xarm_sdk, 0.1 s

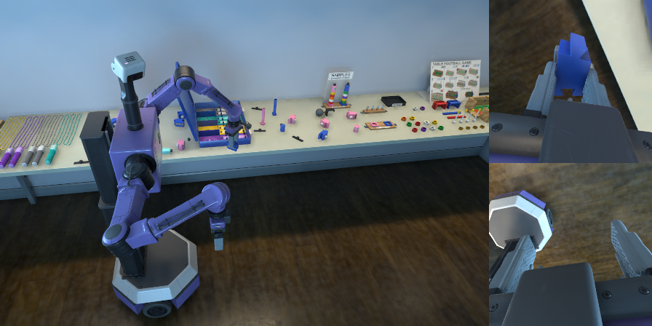R 349 -482 250, 0 0 -100, 0 -100 0, 94. L 510 263 119, 0 0 -100, 63 77 0, 35. Base. Camera 298 -1262 1234, 14 76 -63, 99 -16 3
right.set_servo_cartesian([349.4, -481.8, 250.0, -180.0, 0.0, 0.0])
right.set_gripper_position(850)
left.set_servo_cartesian([510.2, 263.0, 119.0, -179.9, -0.1, 140.7])
left.set_gripper_position(313)
base.move(0.0, 0.0, 0.0)

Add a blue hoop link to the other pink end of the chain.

right.set_servo_cartesian([349.6, -481.7, 250.0, -180.0, -0.1, 0.0])
left.set_servo_cartesian([510.4, 263.0, 119.0, -179.9, -0.1, 140.7])
left.set_gripper_position(224)
base.move(-60.8, 0.1, -0.2)
